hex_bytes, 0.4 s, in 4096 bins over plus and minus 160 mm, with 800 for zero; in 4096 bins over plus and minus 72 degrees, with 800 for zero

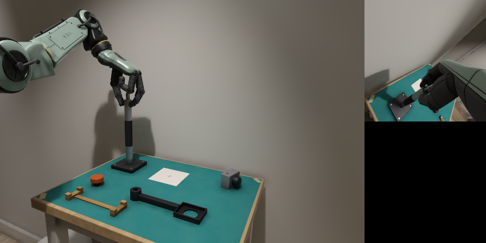R -179 114 796, 0 100 1, 100 0 -6, 16, tips 19 38 148, 31 75 150, 7 73 150, -14 52 68. Camera 347, 1 22 98, 100 -3 0

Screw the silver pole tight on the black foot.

7F980F8027FD800501D367F07D880480081D8017FF825804800800800
